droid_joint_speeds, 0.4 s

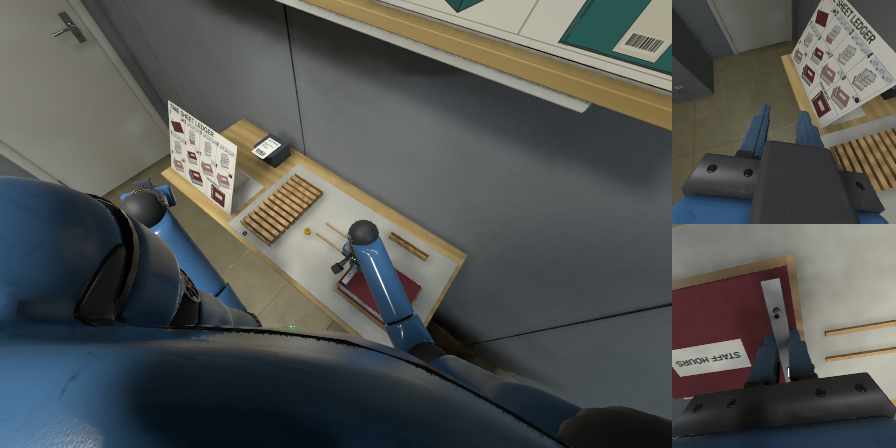R joints -38 9 94 0 -102 60, 402 39 98, 0 0 -100, 38 93 0, 17. L joints 55 0 135 0 -80 -15, 350 601 349, 47 67 -58, 70 -68 -21, 36. Torso joints 797. Base. Head 17 60. Camera 94 19 887, 48 14 -86, 29 -96 0

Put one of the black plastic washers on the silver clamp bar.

[0.00, 0.00, 0.03, 0.00, -0.03, 0.00, 0.66, 0.00, 0.00, 0.00, 0.00, 0.00, 0.00, 0.61, 0.000, 0.000, 0.000, 0.000, 0.00, 0.00]
